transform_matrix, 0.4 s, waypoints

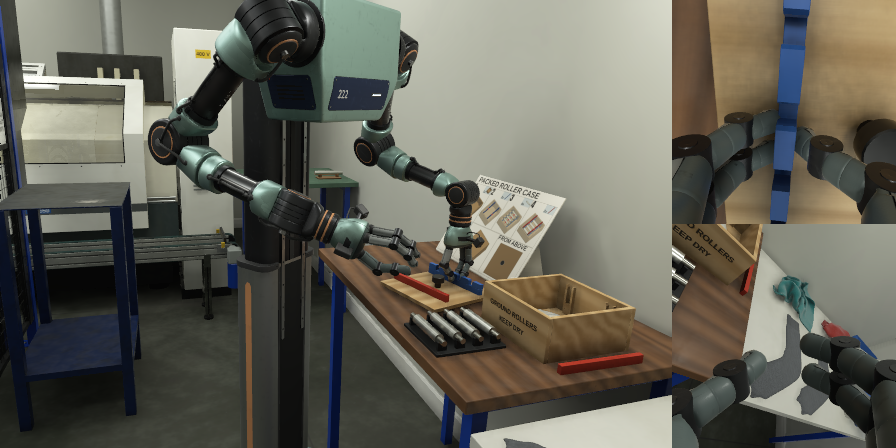R 328 -149 224, 84 41 -36, 51 -34 79, 22, tips 0 -20 145, 12 19 146, -12 19 146. L 245 346 40, 0 0 -100, -41 -91 0, 5, tips 0 13 144, 12 -10 147, -12 -10 146. Base. Camera 721 -984 525, -54 81 -24, 83 56 3
right matrix: -0.205 0.507 0.837 0.328 0.847 -0.337 0.411 -0.149 0.491 0.793 -0.361 0.224; gripper: 0.022; thumb: 0.000 -0.020 0.145; index: 0.012 0.019 0.146; middle: -0.012 0.019 0.146
left matrix: 0.910 -0.414 -0.003 0.245 -0.414 -0.910 -0.001 0.346 -0.003 0.002 -1.000 0.040; gripper: 0.005; thumb: 0.000 0.013 0.144; index: 0.012 -0.010 0.147; middle: -0.012 -0.010 0.146
base: 0.000 0.000 0.000

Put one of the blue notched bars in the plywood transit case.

right matrix: -0.204 0.508 0.837 0.328 0.846 -0.338 0.411 -0.149 0.492 0.792 -0.361 0.224; thumb: 0.000 -0.021 0.145
left matrix: 0.853 -0.522 0.009 0.260 -0.522 -0.853 -0.015 0.339 0.015 0.009 -1.000 0.088; gripper: 0.000; thumb: 0.000 -0.016 0.126; index: 0.012 0.016 0.132; middle: -0.012 0.014 0.133
